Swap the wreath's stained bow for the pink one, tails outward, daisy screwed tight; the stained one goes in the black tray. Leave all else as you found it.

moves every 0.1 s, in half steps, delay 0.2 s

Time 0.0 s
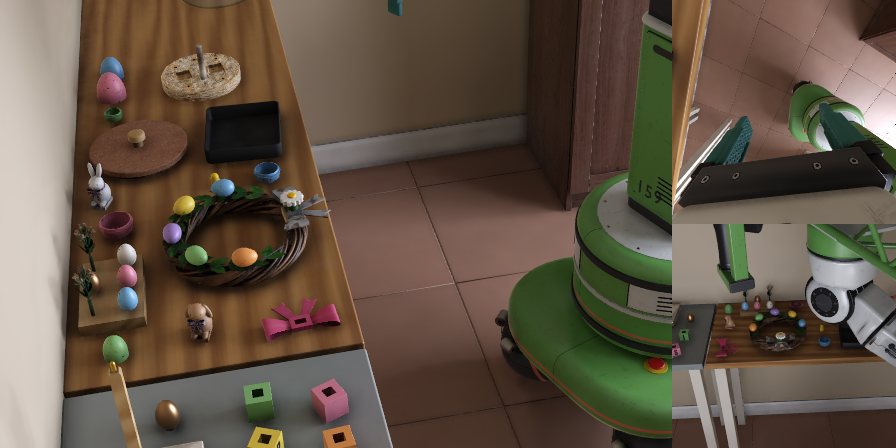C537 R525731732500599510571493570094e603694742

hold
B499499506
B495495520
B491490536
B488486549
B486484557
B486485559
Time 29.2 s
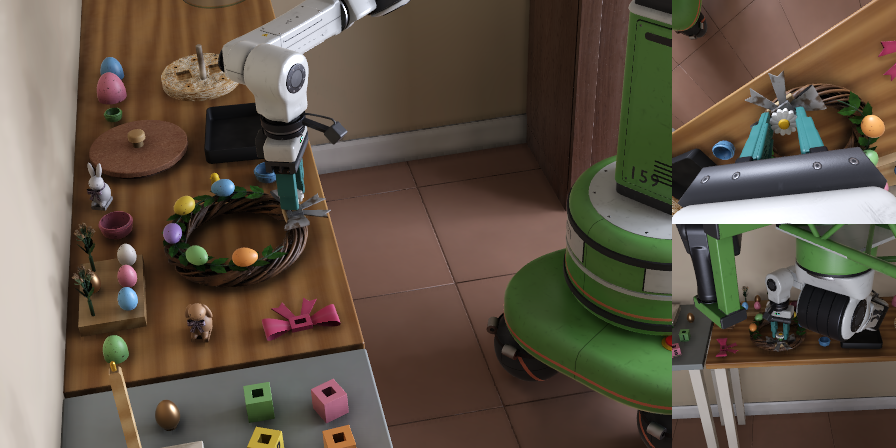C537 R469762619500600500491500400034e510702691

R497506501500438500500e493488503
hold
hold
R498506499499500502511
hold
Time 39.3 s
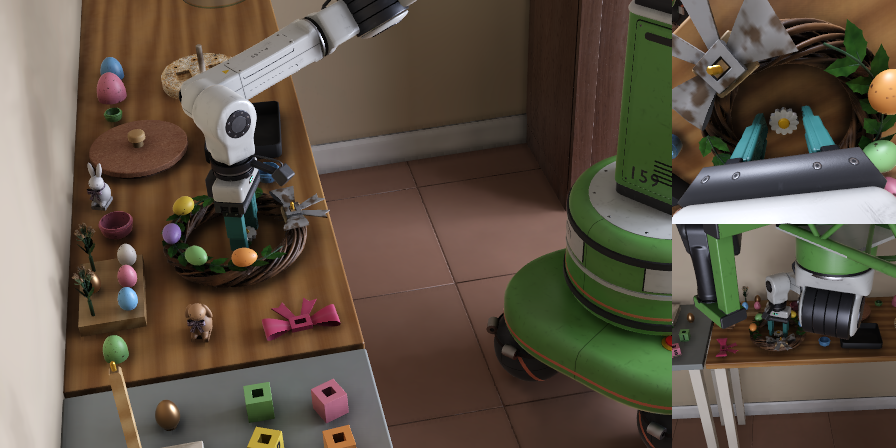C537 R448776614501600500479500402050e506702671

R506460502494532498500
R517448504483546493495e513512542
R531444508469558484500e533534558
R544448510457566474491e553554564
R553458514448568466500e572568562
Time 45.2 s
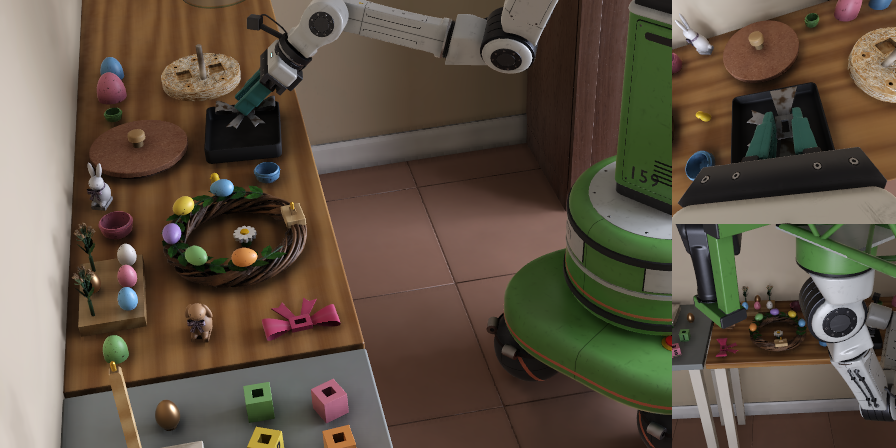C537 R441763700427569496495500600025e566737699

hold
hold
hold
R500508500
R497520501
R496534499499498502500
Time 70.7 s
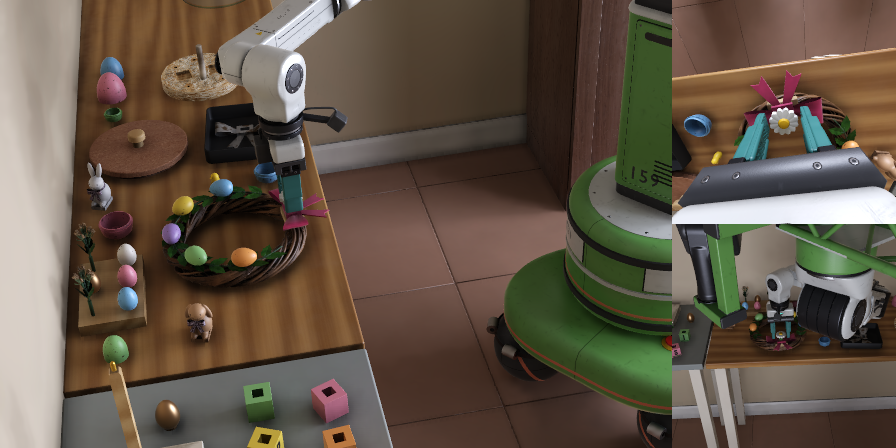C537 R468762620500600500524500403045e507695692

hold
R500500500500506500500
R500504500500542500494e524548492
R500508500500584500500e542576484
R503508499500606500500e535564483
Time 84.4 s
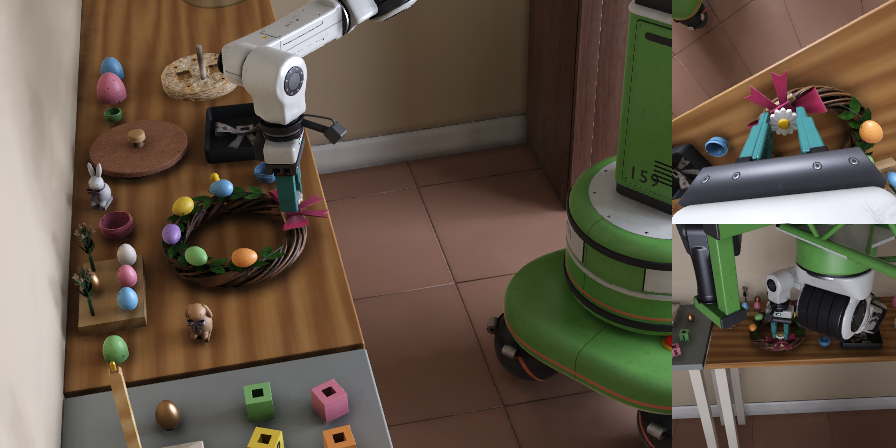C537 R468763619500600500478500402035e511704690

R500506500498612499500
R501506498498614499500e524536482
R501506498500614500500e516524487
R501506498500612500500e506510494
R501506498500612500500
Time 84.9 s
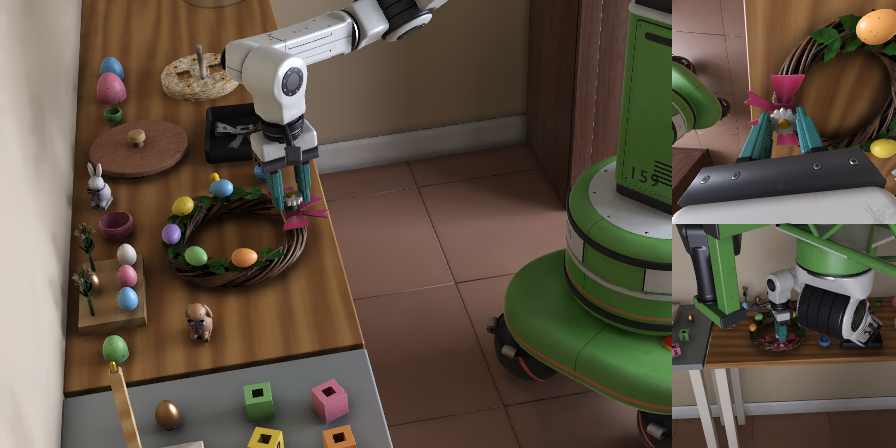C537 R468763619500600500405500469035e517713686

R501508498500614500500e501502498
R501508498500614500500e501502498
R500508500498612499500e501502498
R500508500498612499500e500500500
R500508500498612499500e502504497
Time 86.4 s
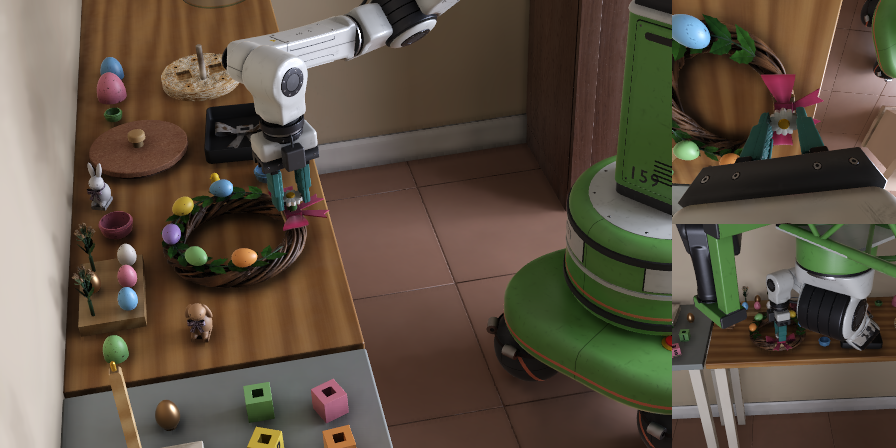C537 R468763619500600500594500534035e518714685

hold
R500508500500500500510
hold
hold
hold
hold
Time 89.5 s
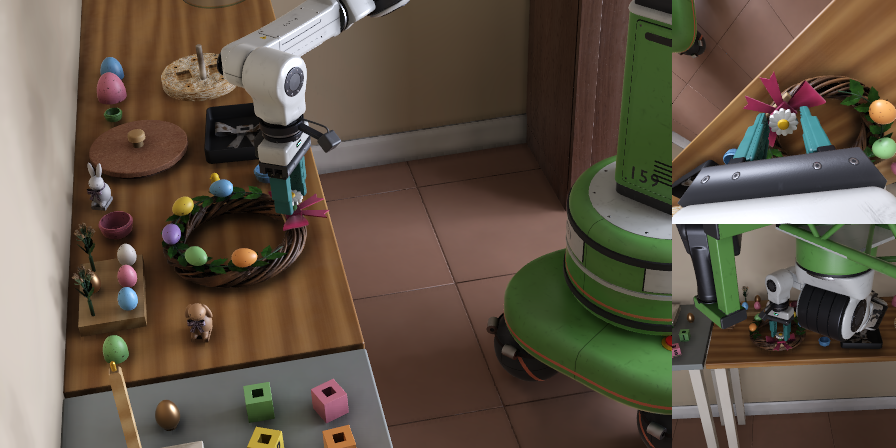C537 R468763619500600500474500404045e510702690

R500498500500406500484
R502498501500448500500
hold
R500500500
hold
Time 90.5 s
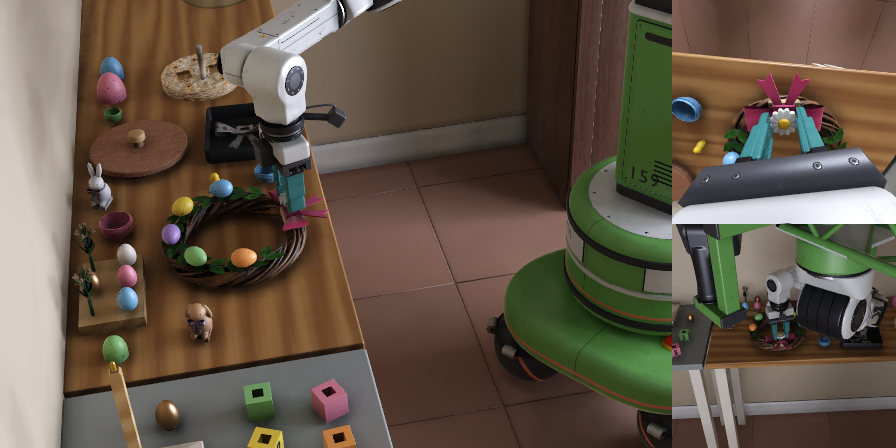C537 R468763619500600500537500407035e509700691

R500508500500612500500
R500508500500612500500e517528489
R500508500500614500500e522534486
R500508500500614500500e523534484
R502508501500614500500e522530486
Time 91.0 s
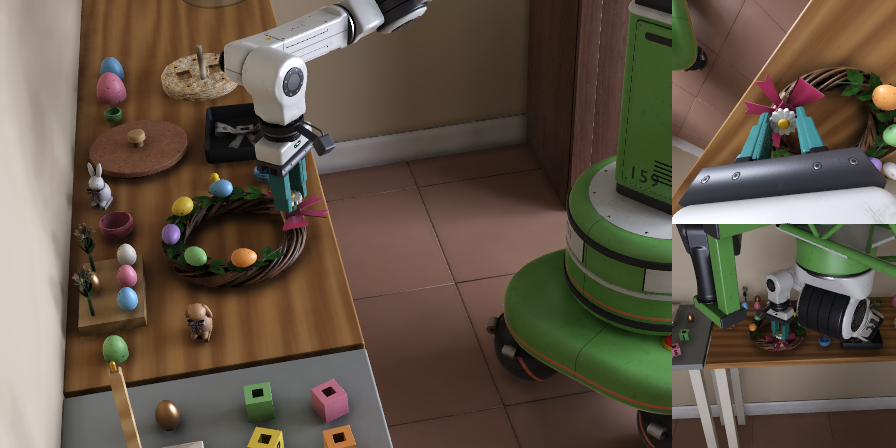C537 R468763619500600500441500419035e514709688

R502508501500612500500e516520491
R502508501500612500500e507510497
R502508501500614500500e501500503
R502508501500614500500e504504501
R502508501500612500500e506504499
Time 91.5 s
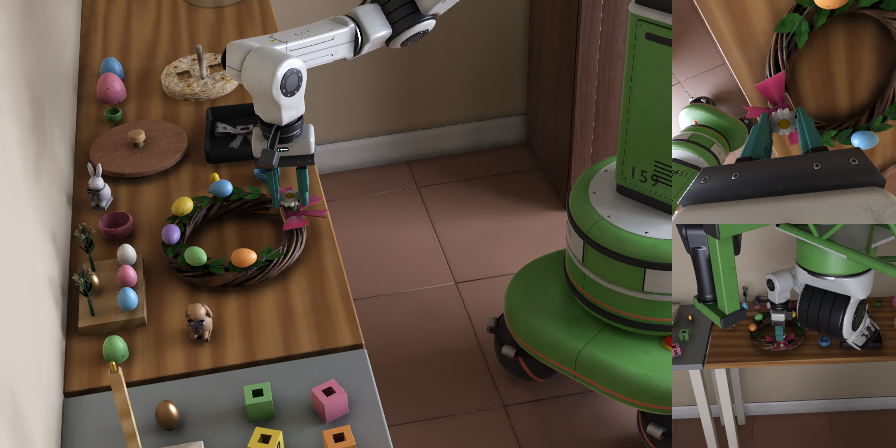C537 R468763619500600500400500500035e518714685

R502508501500612500500e501500503
R502508501500614500500e502504501
R502508501500614500500e503506499
R503508499500612500500e502500501
R503508499500612500500e503502499
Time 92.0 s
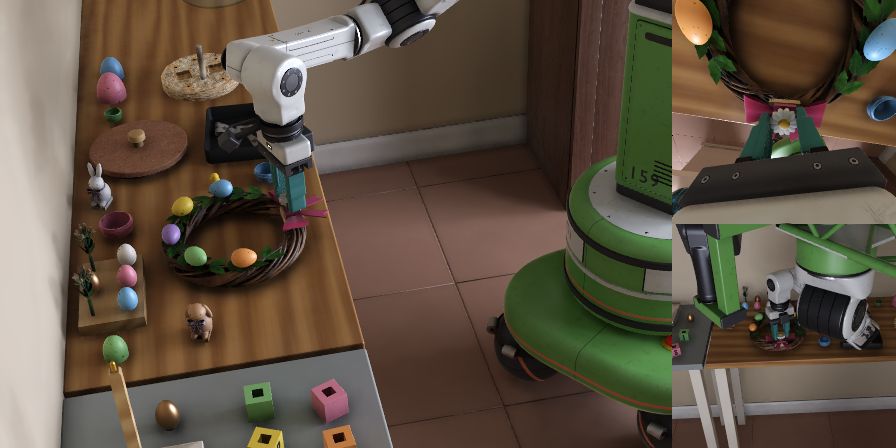C537 R468763619500600500459500591035e517714685

R503508499500614500500e504504498
R503508499500614500500e500500500
R503508499500612500500e503504499
R503508499500612500500e504506498
R503508499500612500500e504506498
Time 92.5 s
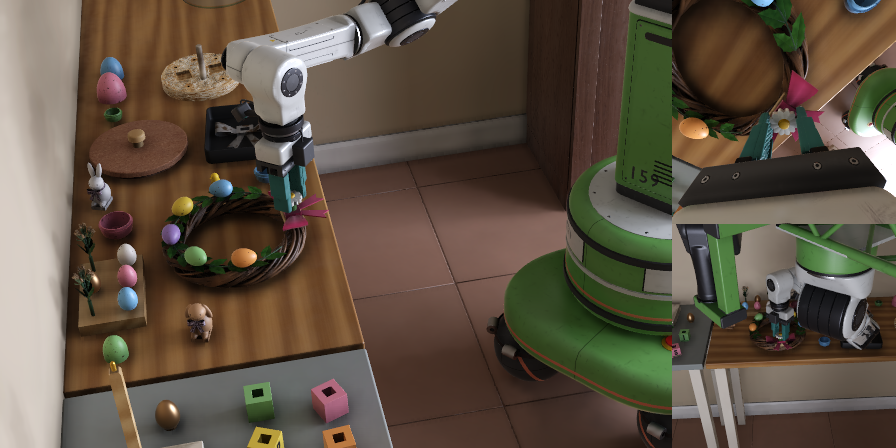C537 R468763619500600500558500582035e517714685

R503508499500596500500e503504499
R503508499500554500500
hold
hold
R503508499500530500500e497494505
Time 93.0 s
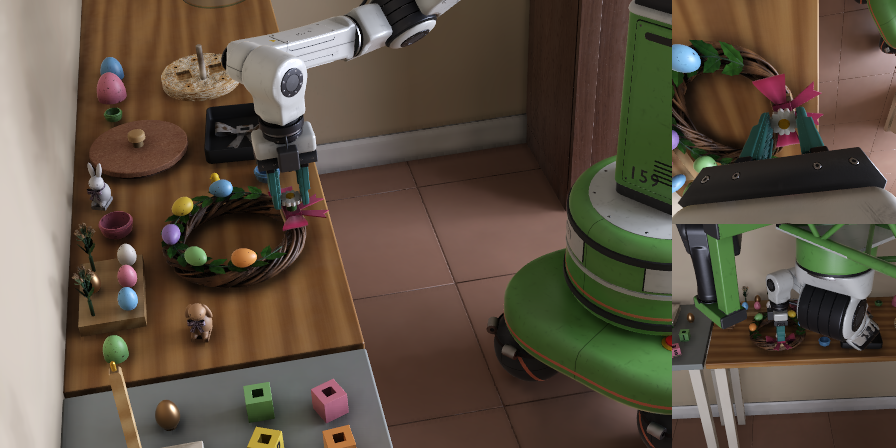C537 R468763619500600500598500520035e518714685

R503508499500558500500
R501508498500564500500
R501508498500554500500
R501508498500534500500
hold
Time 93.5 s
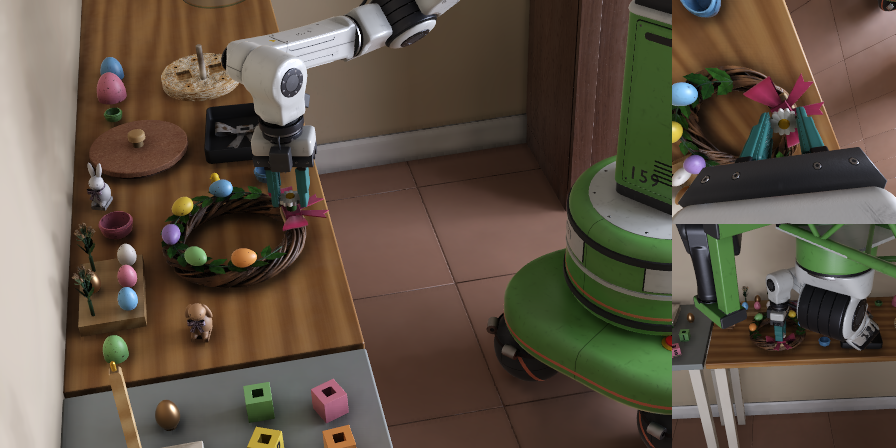C537 R468763619500600500599500483035e518714685

hold
hold
R501508498500516500500
R501508498500528500500
R501508498500522500500
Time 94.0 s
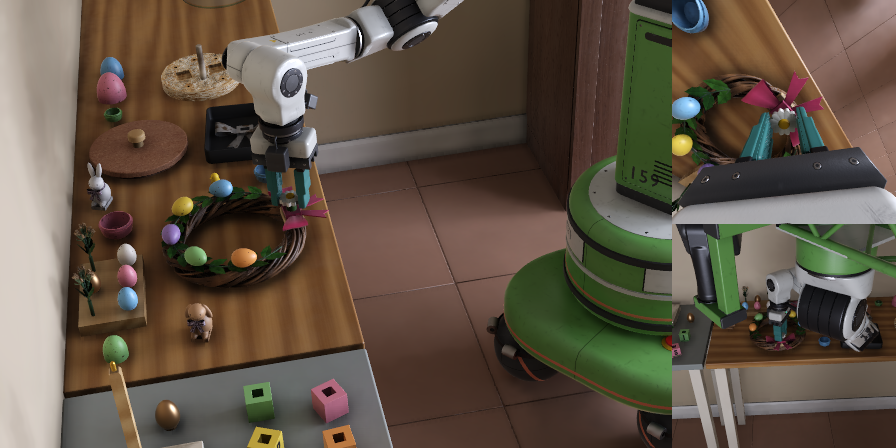C537 R468763619500600500596500472035e518715684

hold
hold
R501508498500516500500e509512494
R501508498500528500500e513516492
R501508498500522500500
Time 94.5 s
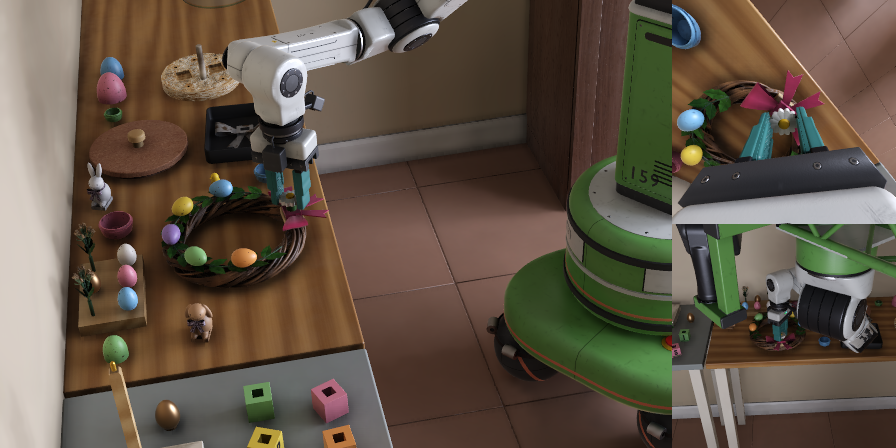C537 R468763619500600500592500460035e519716684

hold
hold
R501508498500500500510
hold
hold
hold
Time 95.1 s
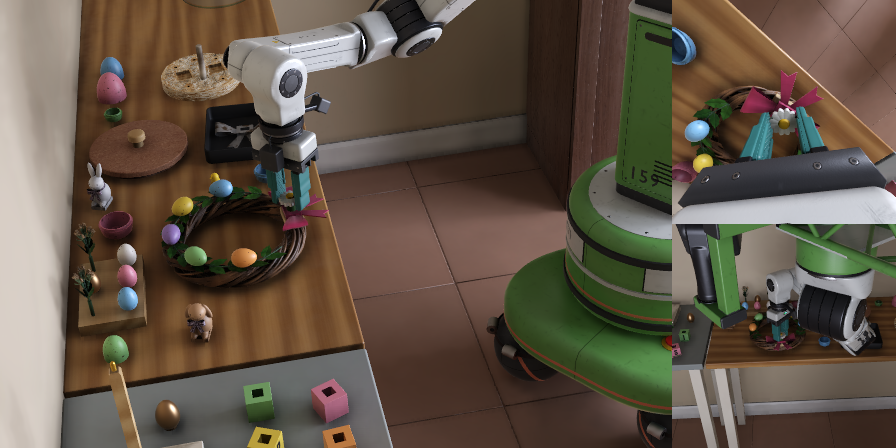C537 R468763619500600500585500448035e520717682

R502500501500492500500
R500498500500450500500
R500498500500404500500e482474519
R499498502500384500500
R500498500498380499500e479468520
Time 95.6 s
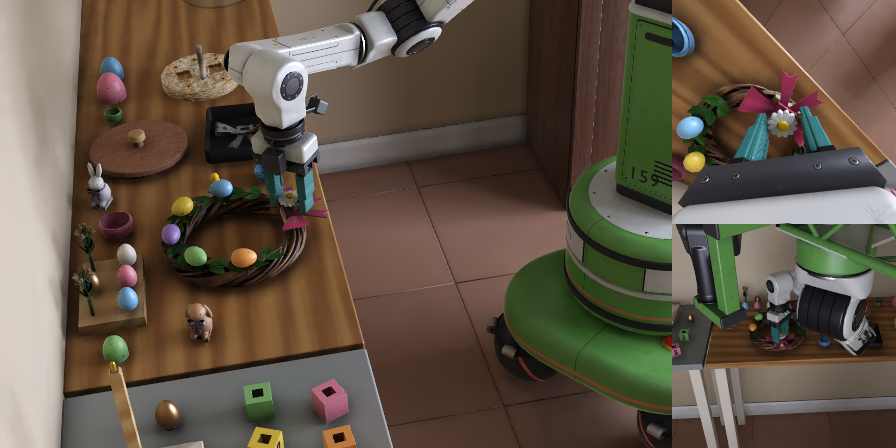C537 R468764619500600500592500461045e519716683

R500498500498380499500
R500498500500380500500e482468517
R499498502500380500500
R500498500500380500500e482468512
R500498500500380500500
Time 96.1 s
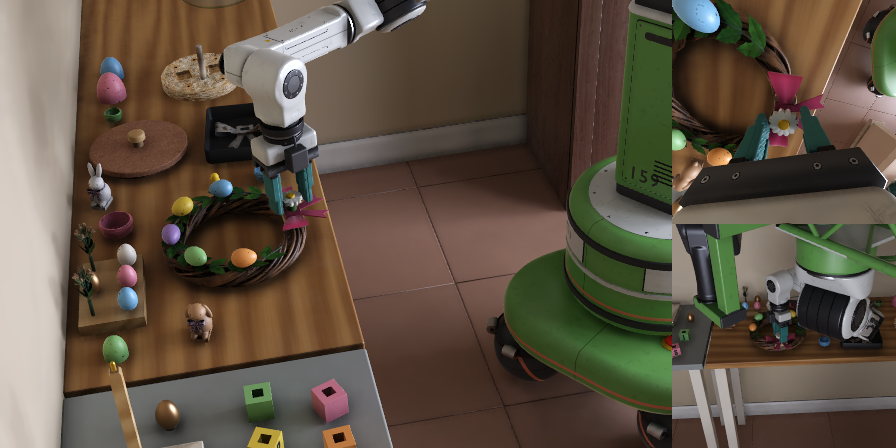C537 R468763619500600500576500565045e513707688

R503498499500378500500e483470511
R500498500498378499500
R500500500498380499500e486472507
R500498500499380502500
R502498501499380502500e488474507
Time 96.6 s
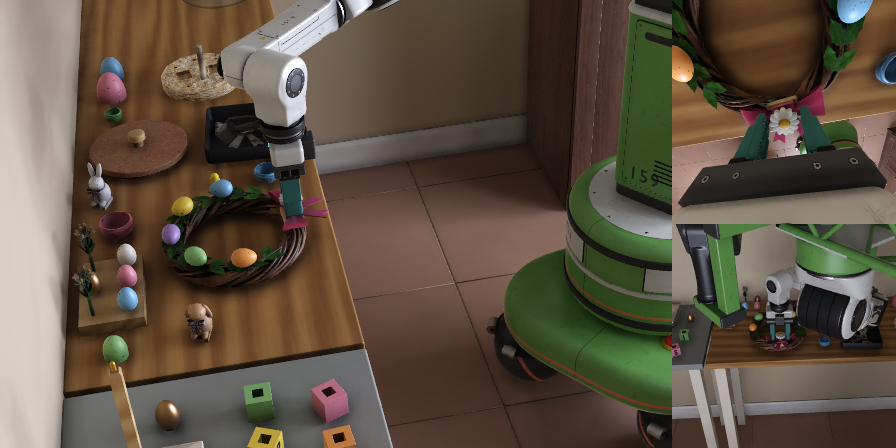C537 R468763619500600500485500599045e508698691

R499498502500384500500e499496502
R500500500500388500500e500500500
R501500498500390500500e498498499
R500498500500390500500e500500500
R500498500500390500500e500500500
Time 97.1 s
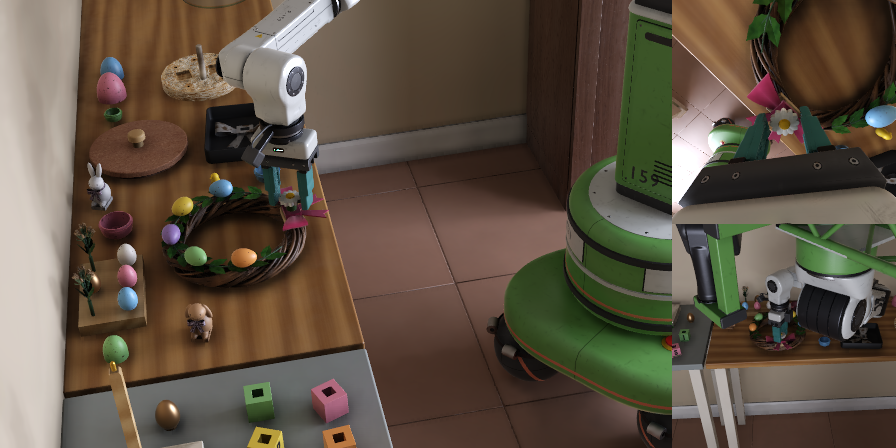C537 R468763619500600500402500522045e506694692

R500498500500390500500e503504499
R500498500500390500500e500498500
R500498500500390500500e503504499
R500498500500404500484e500502500
R502500501500446500500
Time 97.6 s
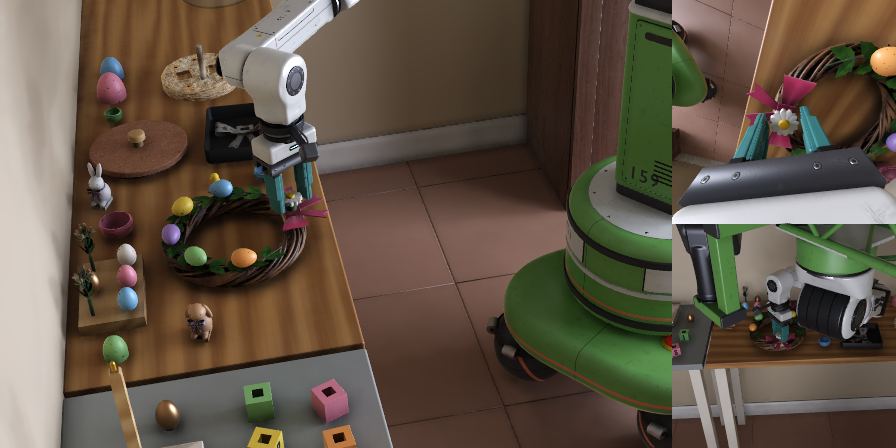C537 R468763619500600500431500428045e506694692

R500500500500482500500
hold
hold
hold
R500500500500502500500
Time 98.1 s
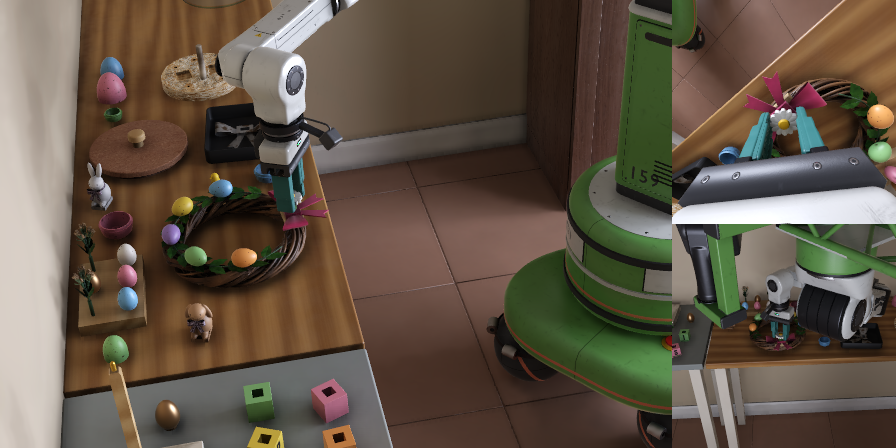C537 R468763619500600500469500405035e506694692

R500504500500510500500e507512497
R500506500500514500500e509520497
R500506500500510500500
hold
hold
R500506500500538500500e523544491
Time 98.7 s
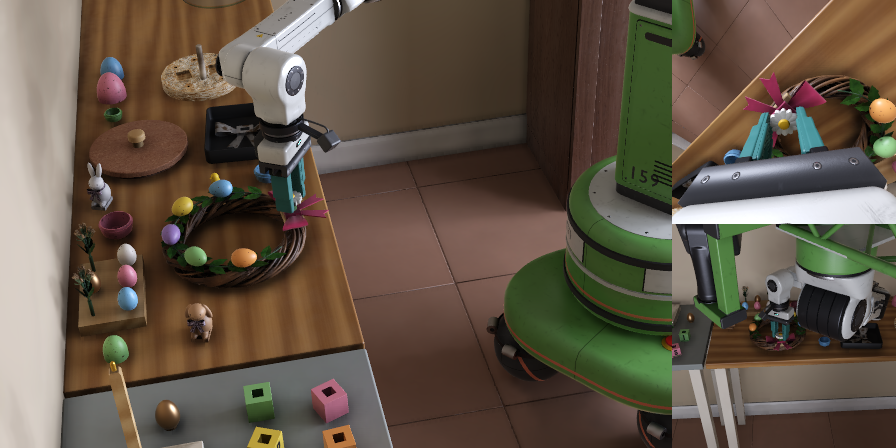C537 R468763619500600500462500407035e507696692

R500506500500572500500e537570484
R502506501500554500500
R502506501500522500500
hold
hold
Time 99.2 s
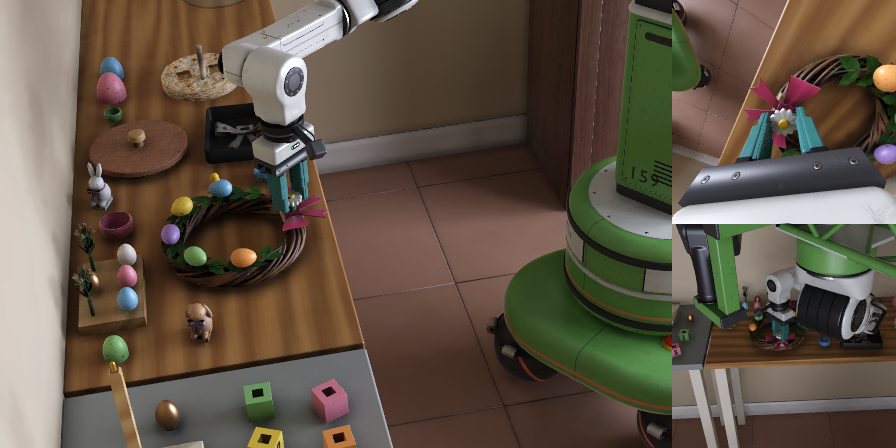C537 R468763619500600500435500424035e511704690

R502506501500538500500e512518493
R502506501500570500500
R503506499500554500500
R502506501500522500500
hold
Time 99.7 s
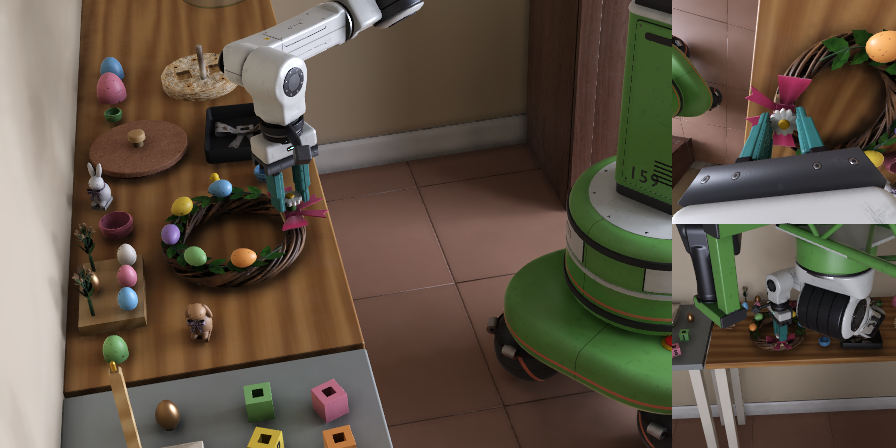C537 R468763619500600500414500449035e513707689

hold
R502506501500538500500e512520493
R502506501500572500500
R503506499500556500500
hold
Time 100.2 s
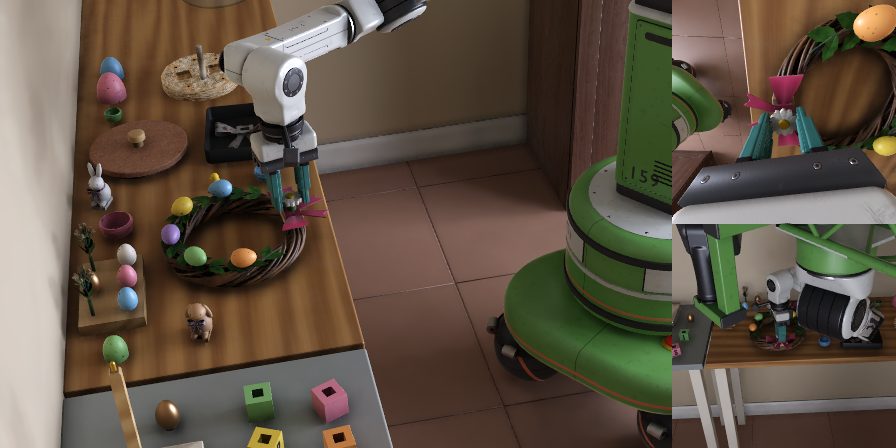C537 R467763619500600500405500470035e514708688

hold
hold
R502506501500540500500e514518493
R502508501498572499500
R503508499498554499500
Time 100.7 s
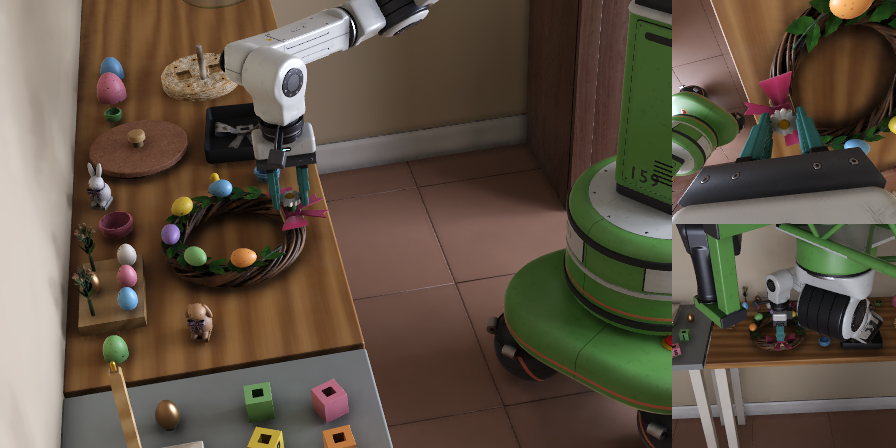C537 R467763619500600500401500486035e515710687

R503508499500520500500e501502503
hold
hold
R503508499500540500500
R503508499501572498500e504504498
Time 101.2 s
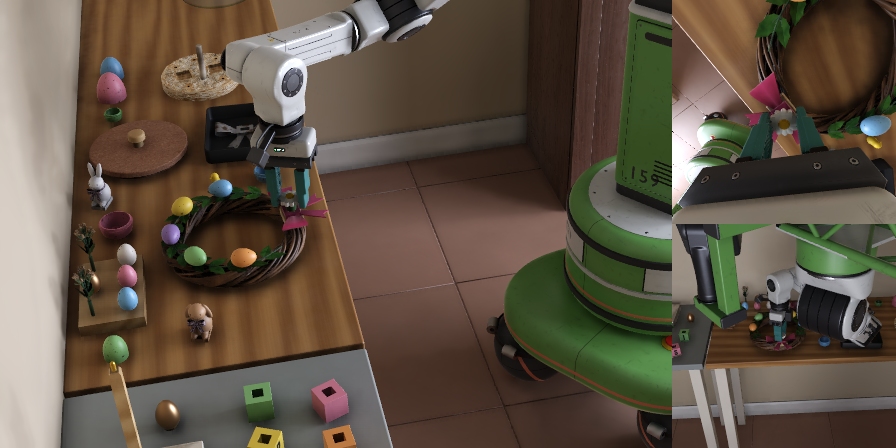C537 R467763619500600500402500521035e516712686

R504508501501554498500e502500501
R504508501500520500500
hold
hold
R503508499501540498500e500500500
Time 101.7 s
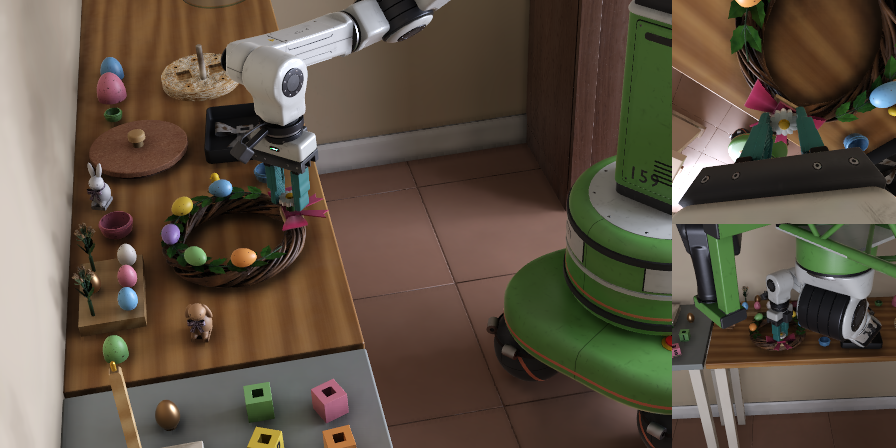C537 R467763619499600500415500553035e516712686

R504508501499572497500e503504499
R504508501498554499500
hold
R504508501501504498500
hold
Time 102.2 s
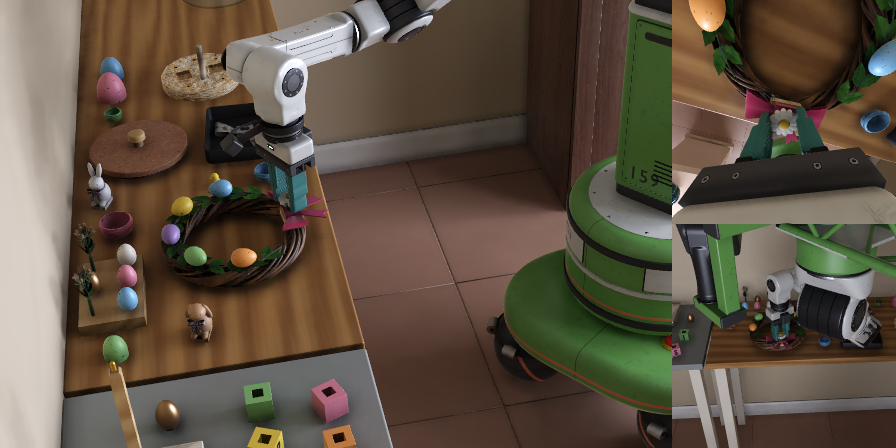C537 R467763619499600500438500578035e517712686

hold
R504508501499538497500e500500500
R504508501499572497500e504504498
R504508501499554497500
R504508501499520497500
hold
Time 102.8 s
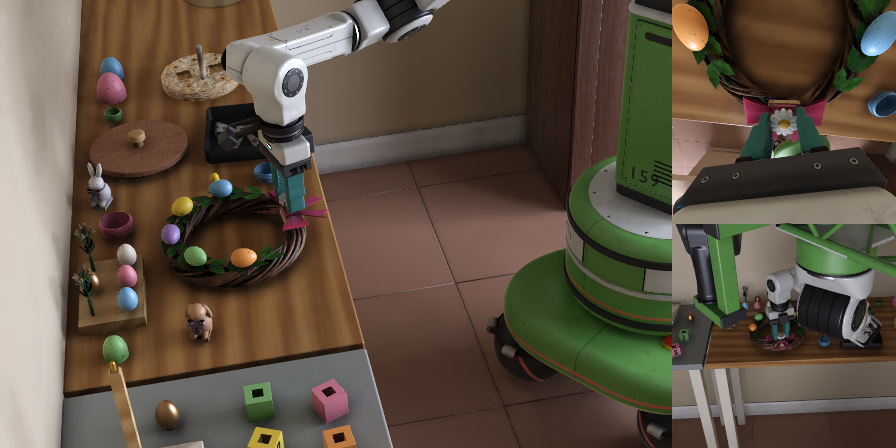C537 R467763619499600500461500592035e517712686

hold
R504508501499540497500e498498503
R504508501499572497500
R503508499498554499500
hold
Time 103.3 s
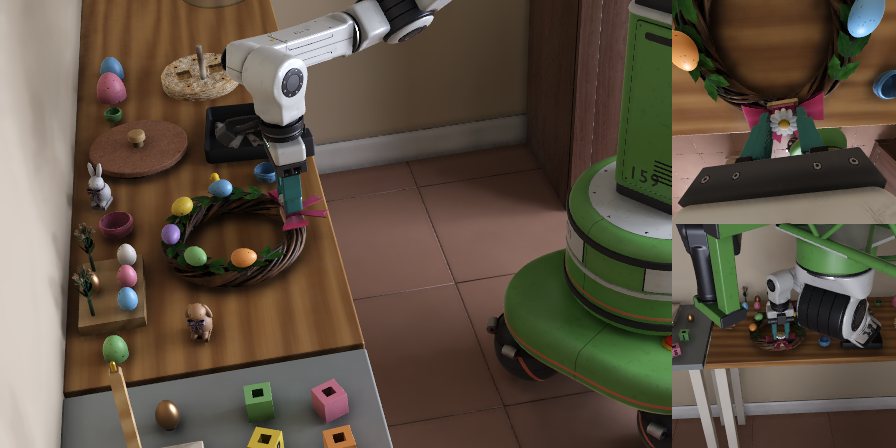C537 R467763619499600500480500598035e516712686

R504508498500504500500
hold
hold
R503508499498538499500e501498503
R503508499498572499500
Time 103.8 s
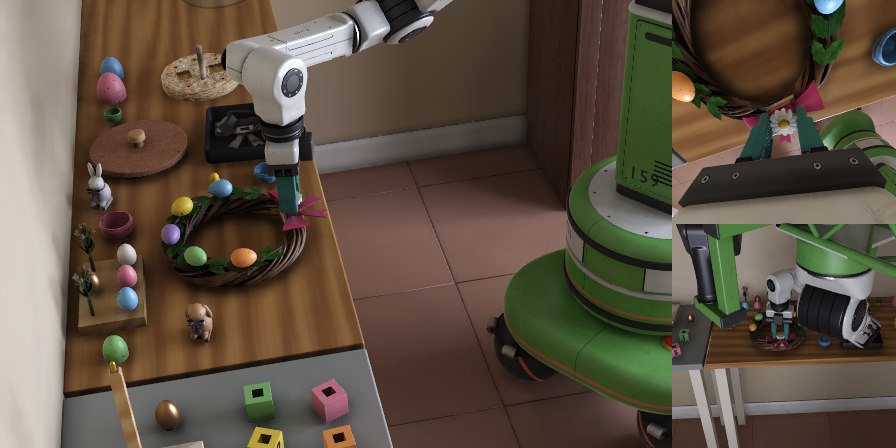C537 R467763619499600500504500600035e517713686

R503508499498554499500
R504508498498520499500
hold
hold
R504508498498526499500e497496505
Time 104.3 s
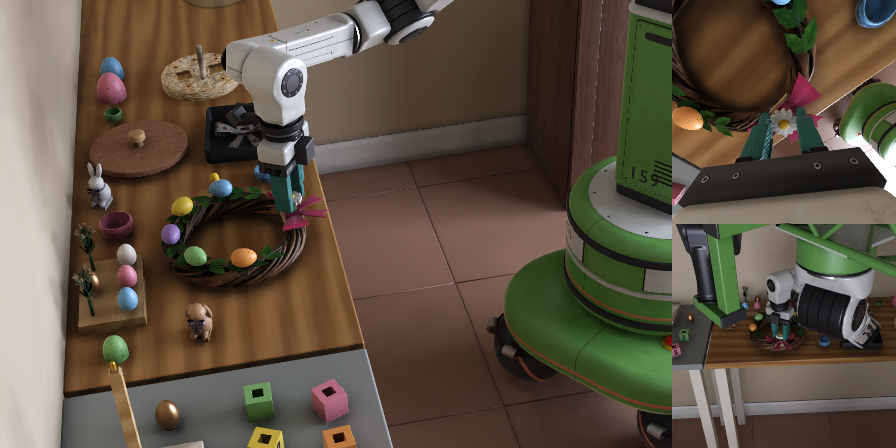C537 R467763619499600500537500593035e517713686

R504508498498546499500
R504508498498536499500
hold
hold
hold
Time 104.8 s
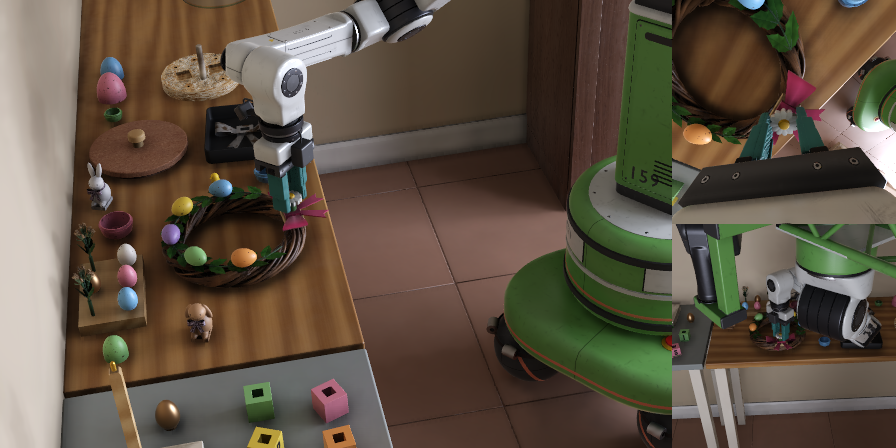C537 R467763620500600500555500583035e516712686

R504508498500524500500e502500501
R504508498500546500500e499498502
R504508498498536499500e501500503
hold
hold
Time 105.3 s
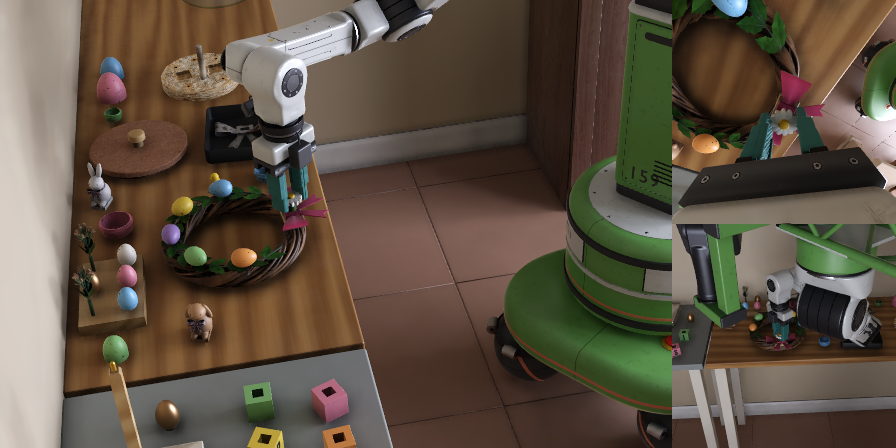C537 R467763620500600500567500574035e516712686

R504508498500526500500
R504508498500546500500
R504508498498534499500
R500506500500516500500
hold
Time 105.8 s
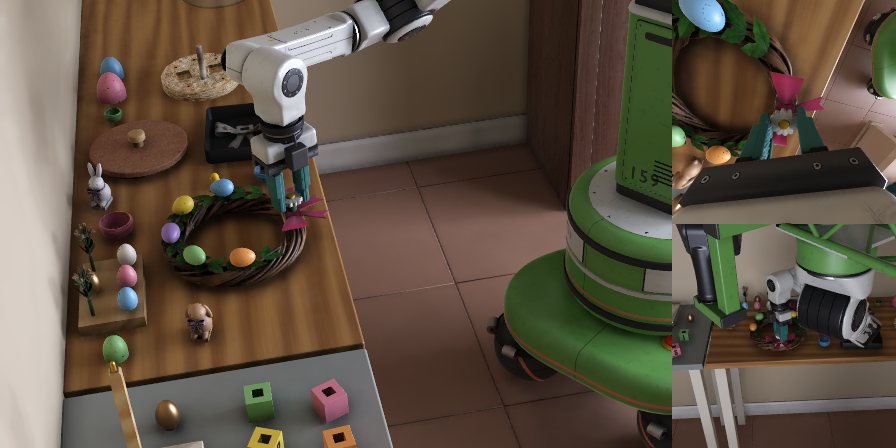C537 R468763619500600500582500558035e517712686

hold
R502506501500502500521
hold
hold
hold
R500502500
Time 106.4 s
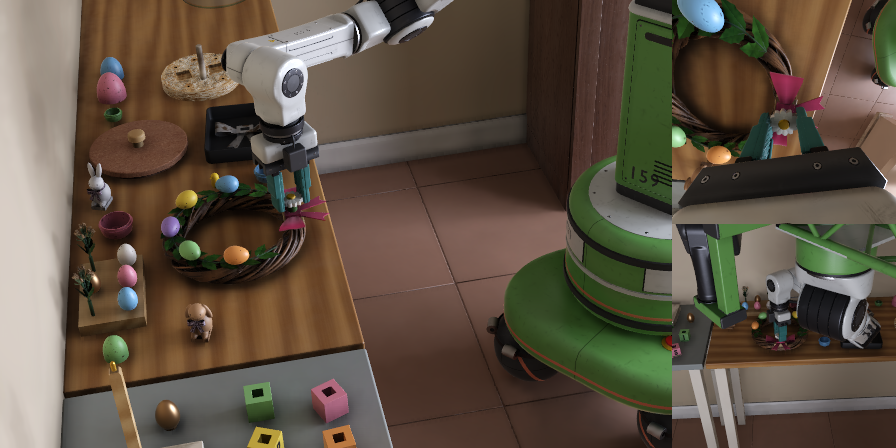C537 R468763619500600500587500549038e517713686

hold
R500498500
R500490500
R500482500500498500500
R503468502498492506500
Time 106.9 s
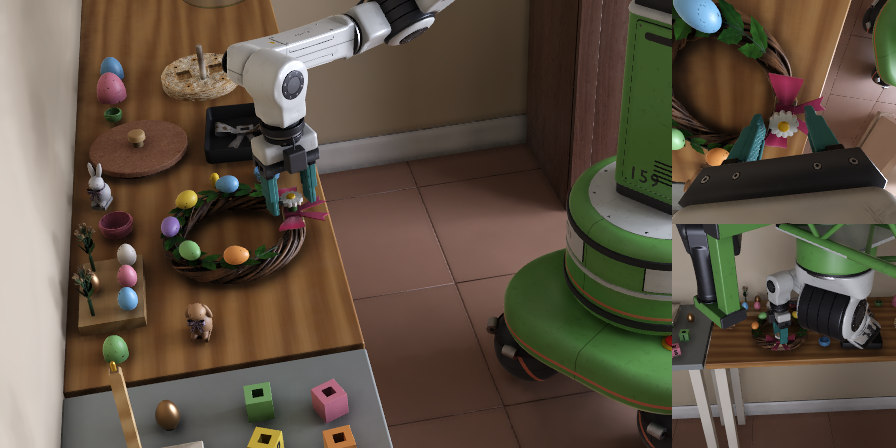C537 R468764619500600500588500548056e517713686

R507456504497482512508
R511450505495464526500
R516450506494446537515
R521450509498434547500
R522450510502428554512e534486578
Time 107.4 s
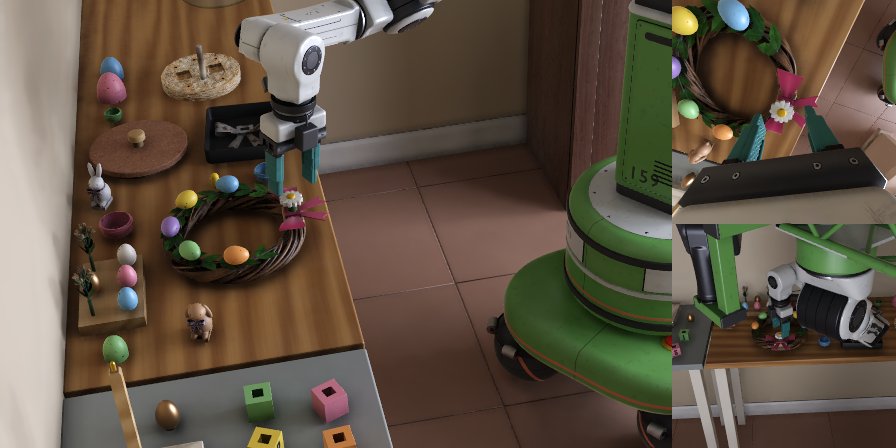C537 R470753620486599496575513565058e517711692

R525450509511426560500e534480578
R528450509517430562500e544490570
R526454508521440559500e549502557
R523458506521450552500e551508543
R516468506517466540500e543512529
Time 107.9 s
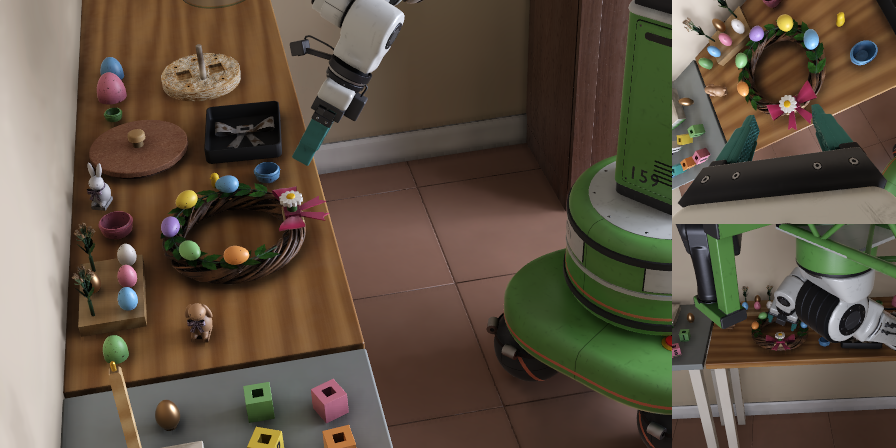C537 R475741622448584482514529595075e527707712

R509480504511480527500e533516515
R504492501507490512500e518514505
hold
R500500500500500500500
hold
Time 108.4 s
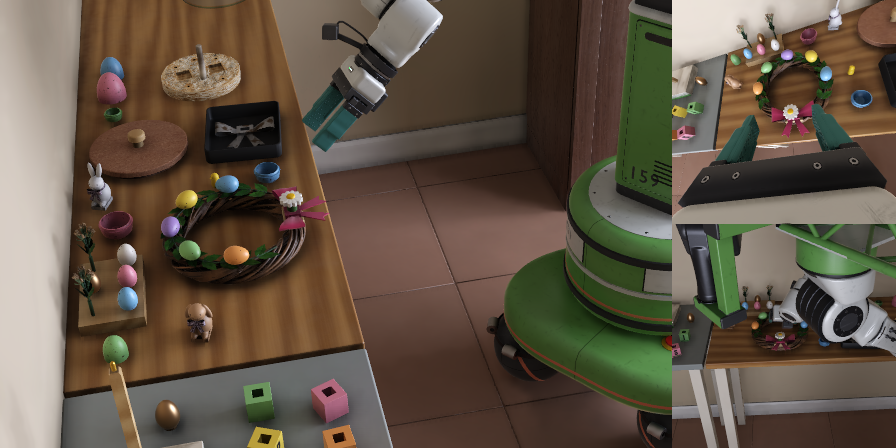C537 R479734623430567475478514597075e537710719

hold
hold
hold
hold
hold
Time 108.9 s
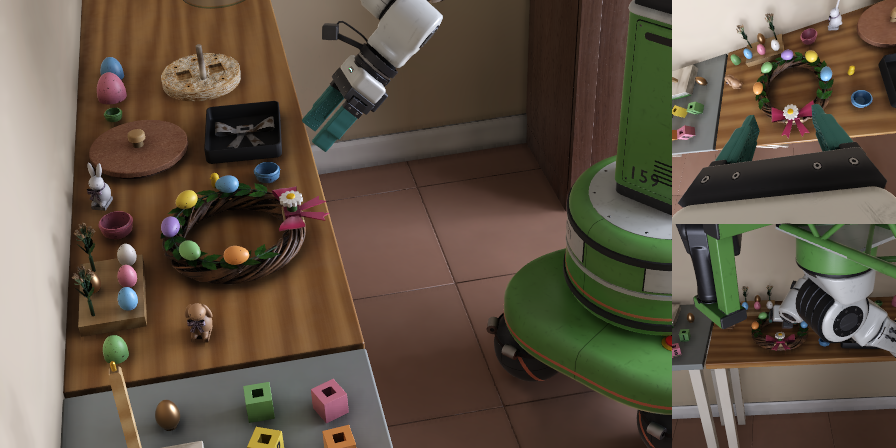C537 R479734623430567475478514597075e537710719

hold
hold
hold
hold
hold
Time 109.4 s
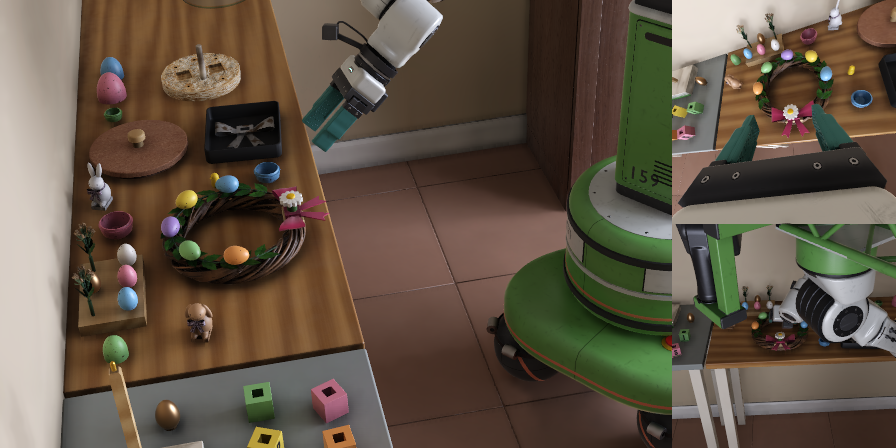C537 R479734623430567475479514597075e537710719

done
